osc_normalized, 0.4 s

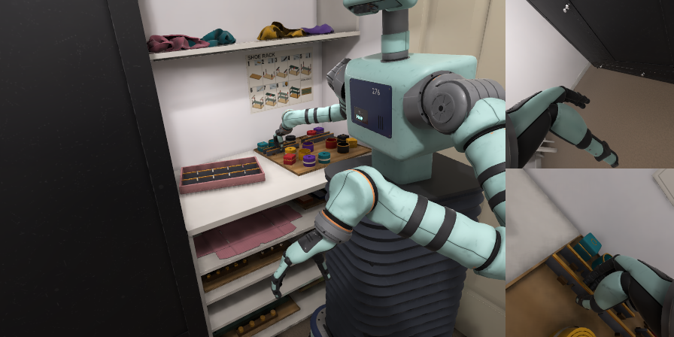R 122 -729 33, 0 0 -100, 25 -97 0, 15, tips 13 25 104, 17 53 106, 3 54 105. L 417 309 163, 0 0 -100, -100 0 0, 81, tips 13 10 103, 18 -89 104, 3 -90 105. Base. Camera 575 722 590, -19 -90 -40, -97 24 -9

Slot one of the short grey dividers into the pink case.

[0.006, -0.022, -0.010, 0.000, 0.000, 0.000, 0.90, 0.000, 0.032, 0.000, 0.000, -0.049, 0.003, 0.006, -0.032, 0.000, 0.000, 0.000, 0.000, 0.000, 0.000, 0.000, -1.00, 0.000, 0.000, 0.000, 0.000, 0.000, 0.000, 0.000, 0.000, 0.000, 0.000, 0.000, 0.000]
